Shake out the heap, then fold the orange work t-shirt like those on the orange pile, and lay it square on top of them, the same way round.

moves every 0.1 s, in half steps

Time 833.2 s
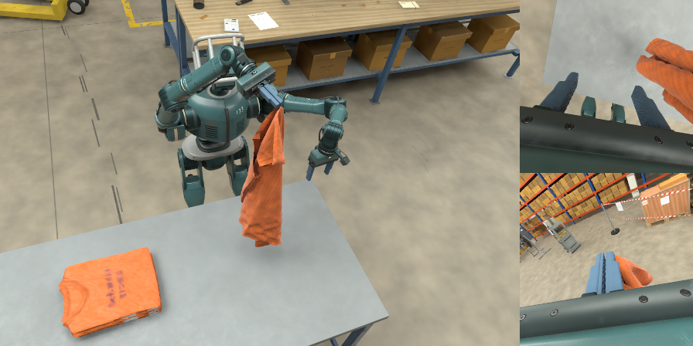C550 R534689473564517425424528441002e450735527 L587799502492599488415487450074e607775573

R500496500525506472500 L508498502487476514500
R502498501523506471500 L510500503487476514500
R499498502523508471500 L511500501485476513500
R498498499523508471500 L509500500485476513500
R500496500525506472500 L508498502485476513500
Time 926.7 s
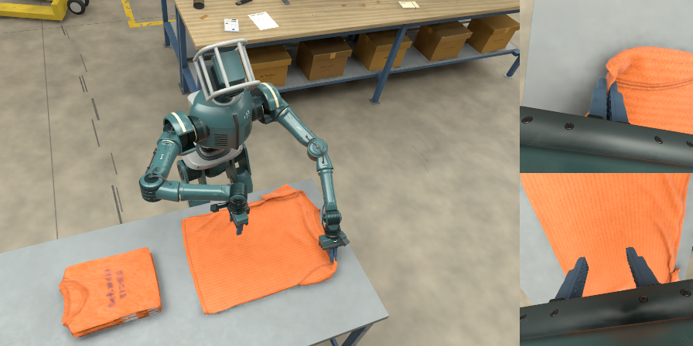C550 R510840466500600500460500592055e435791472 L620897463517588456404505473003e595819555

R500526500e500528500 Le513506506
R500532500e500532500 Le514508507
R500536500e500536500 Le514510507
R500538500e500540500 Le513512506
R500540500e500540500 Le512514508
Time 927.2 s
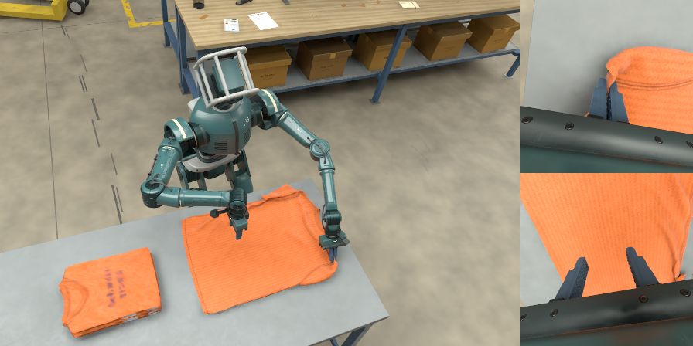C550 R510850466500600500460500592055e435799472 L620897464517588456404505473003e598821557

R500544500e500542500 Le510514507
R500544500e500542500 Le508514506
R500544500e500540500 L502500501e508514506
R500540500e500538500 Le509516504
R500538500e500540500 Le508518506
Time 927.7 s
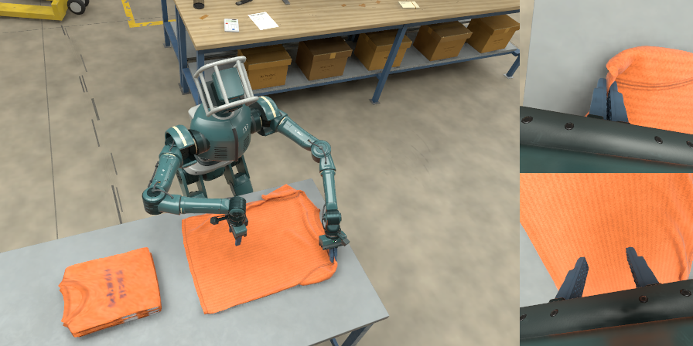C550 R510860466500600501460500592055e435810472 L620897464517588456404505473003e601825558

R500534500e500538500 L501500498e505518504
R500532500e500534500 Le505516504
R500528500e500530500 Le505516503
R500522500e500524500 L500502500e503512504
R500516500e500516500 Le502508501
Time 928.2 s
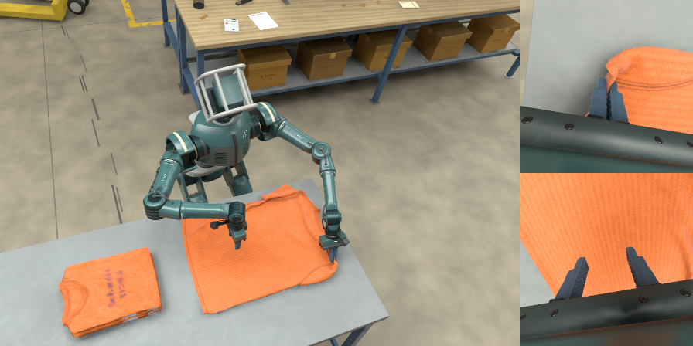C550 R510868466500600500460500592055e435819472 L620897464516588456404505473003e602829560

R500510500e500510500 Le500504500
hold
hold
hold
hold
R481502466
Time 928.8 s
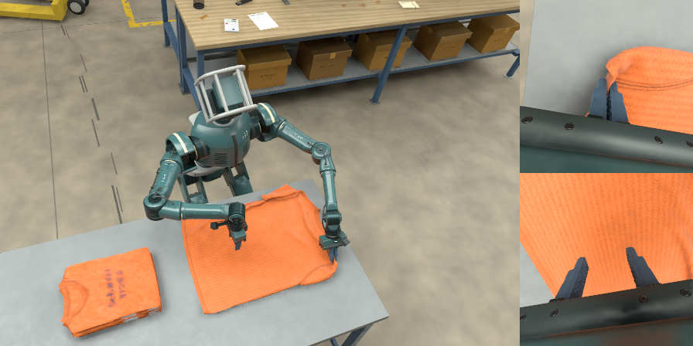C550 R510869466500600500460500592055e435820472 L620897464516588456404505473003e602830560

R462506432498502499500
R452510416
R456514416
R458518417497502501500
R461522416
